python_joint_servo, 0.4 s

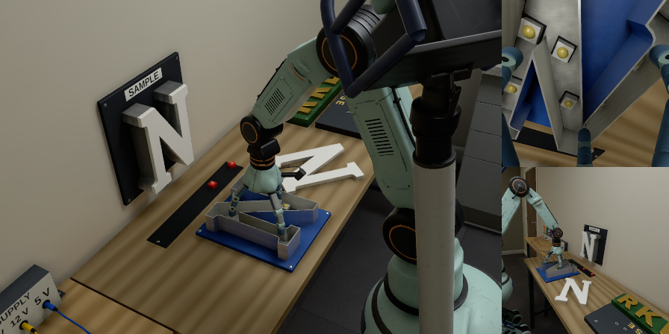R joints 18 12 124 8 35 -106, 349 -112 916, 1 3 -100, 13 99 3, 141, tips 0 -77 146, 69 39 146, -69 38 146. Torso joints 248. Base. Camera -49 793 1798, 34 -72 -60, -92 -39 -5
arm.servo_j([0.316, 0.206, 2.172, 0.135, 0.616, -1.858])
arm.gripper.move(0.141)
arm.move_thumb(0.000, -0.077, 0.146)
arm.move_index(0.069, 0.039, 0.146)
arm.move_middle(-0.069, 0.038, 0.146)
torso.move(0.248)
base.move(0.000, 0.000, 0.000)

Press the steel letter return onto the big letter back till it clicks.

arm.servo_j([0.339, 0.200, 2.106, 0.090, 0.687, -1.680])
arm.gripper.move(0.135)
arm.move_thumb(0.000, -0.076, 0.147)
arm.move_index(0.066, 0.037, 0.147)
arm.move_middle(-0.065, 0.038, 0.146)
